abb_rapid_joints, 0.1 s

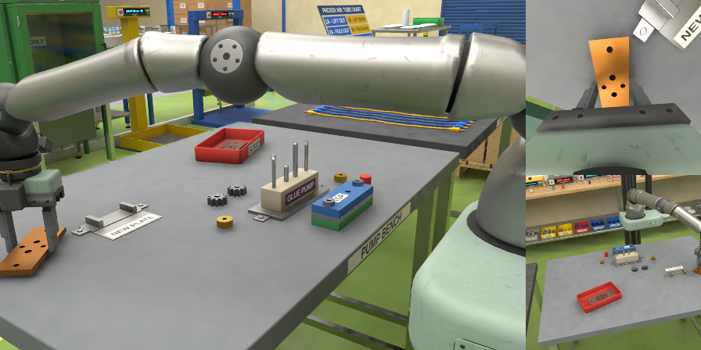R joints -15 81 21 27 -22 74 -101, 734 248 20, 0 0 -100, -81 -59 0, 56. Torso joints 582. Base. Camera 6 637 383, 54 -78 -32, -83 -56 -1
MoveAbsJ [-15.0,80.5,20.8,27.3,-21.6,73.9,-101.5], vmax, fine, tool0;
g_MoveTo 55.8;
Set_torso [581.9];
Set_base [0.0,0.0,0.0];

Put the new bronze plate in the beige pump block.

MoveAbsJ [-11.2,71.8,20.6,42.0,-21.2,68.7,-98.1], vmax, fine, tool0;
g_MoveTo 45.3;
Set_base [0.0,-0.1,0.0];
